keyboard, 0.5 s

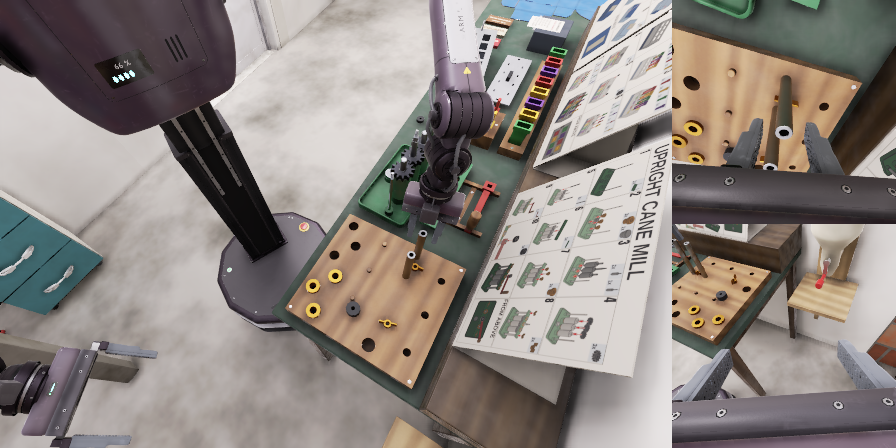R -371 553 26, 82 57 -4, -5 0 -100, 110. L 137 642 343, -9 97 -22, 93 1 -36, 43. Base. Camera 766, -8 86 51, 100 9 0

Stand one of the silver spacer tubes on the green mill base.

L> f28 s1 x12
